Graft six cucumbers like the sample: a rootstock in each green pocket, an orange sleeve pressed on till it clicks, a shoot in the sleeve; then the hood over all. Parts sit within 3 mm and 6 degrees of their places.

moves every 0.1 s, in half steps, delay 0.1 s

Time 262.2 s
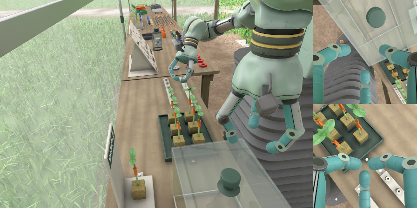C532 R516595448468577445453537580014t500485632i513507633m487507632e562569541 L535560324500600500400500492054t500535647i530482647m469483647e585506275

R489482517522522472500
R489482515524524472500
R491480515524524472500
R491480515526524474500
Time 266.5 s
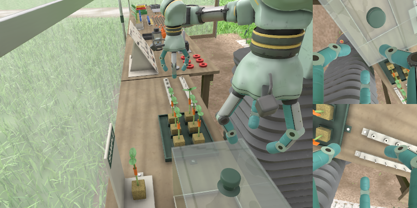C532 R512585458500600500511500599073t500450647i537521647m465520647e530545523 L535561324500600500400500492054t500535647i530482647m469483647e586506275

Rt500512500i497498500m502499500
Rt500502500i496498499m504498499
Rt500504499i491495498m509495498
Rt500501500i499500500m501500500
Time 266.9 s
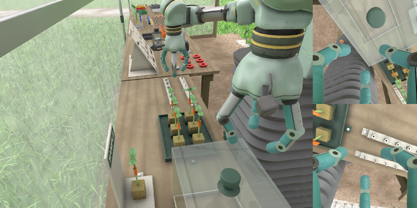C532 R512585458500600500511500599061t500460647i533519647m468519646e530545523 L535561324500600500400500492054t500535647i530482647m469483647e586506275

Rt500506499i497498499m503499499
Rt500503500i504502501m496502501
hold
hold
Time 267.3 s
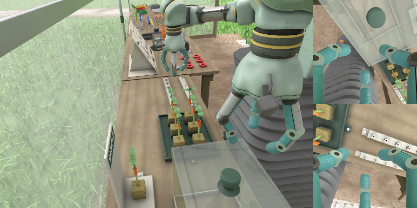C532 R512585458500600500511500599055t500463646i530517646m471517646e530545523 L535561324500600500400500492054t500535647i530482647m469483647e586506275

R507496489500486500500
R512494475500470500500
R515490463500456500500
R515490461500454500500
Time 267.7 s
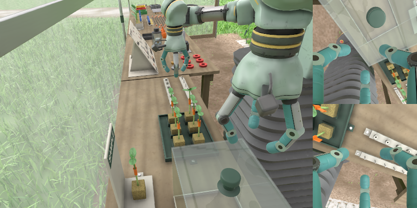C532 R512585456500600500503500600058t500463646i532518647m469518646e529544521 L535560324500600500400500492054t500535647i530482647m469483647e586506275

R517490461500454500500
R517490461500456500500
R517490461500456500500
R515490461500456500500
